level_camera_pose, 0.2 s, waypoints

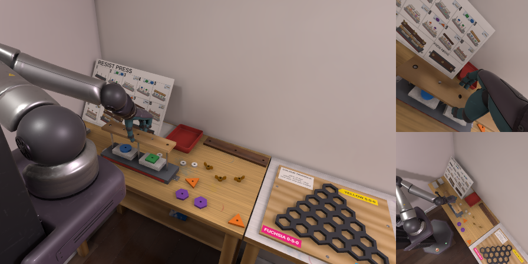R -176 553 780, 3 100 2, 41 -3 91, 50, tips 15 15 124, 23 80 126, 6 80 125, -10 43 56, -22 42 51. Base. Camera 700, 5 56 83, 100 -8 0
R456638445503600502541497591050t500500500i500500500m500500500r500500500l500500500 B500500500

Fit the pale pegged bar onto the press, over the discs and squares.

R456643445503600502541497591035t502528493i499485498m500486497r500499500l500500501
